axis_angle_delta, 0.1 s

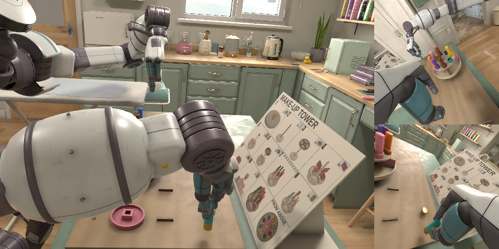R 869 -231 944, 1 4 -100, 33 94 4, 5, tips 21 38 153, 24 73 154, 9 54 83. L 567 227 1060, 0 1 -100, -40 92 1, 19, tips 21 -30 153, 22 -86 155, 8 -55 93. Camera 907 -739 1343, -19 90 -39, 97 23 7

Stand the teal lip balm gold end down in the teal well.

right position: 0.0 0.0 -0.1; rotation: -0.12 0.96 0.24 0.1; gripper: 0.0; thumb: 0.1 0.9 -0.2; index: 0.1 -0.9 -0.3; middle: 0.0 0.1 -0.3
left gripper: 1.9; thumb: 0.0 0.0 0.0; index: 0.0 0.0 0.0; middle: 0.0 0.0 0.0
